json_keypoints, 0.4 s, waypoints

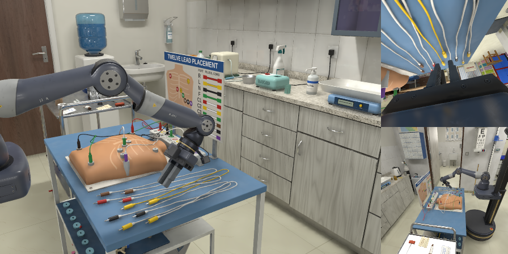R 539 -160 61, -69 -4 -72, 7 -100 -1, 21. Base. Camera 110 -986 563, 51 80 -32, 84 -54 -1
{"arm": {"points": [622.2, -155.1, 148.1, 537.9, -140.0, 61.6, 540.7, -180.5, 61.4]}, "base": [0.0, 0.0, 0.000]}

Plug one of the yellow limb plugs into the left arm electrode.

{"arm": {"points": [614.5, -155.3, 140.2, 529.3, -143.6, 54.7, 531.6, -178.2, 54.6]}, "base": [0.0, 0.2, 0.000]}
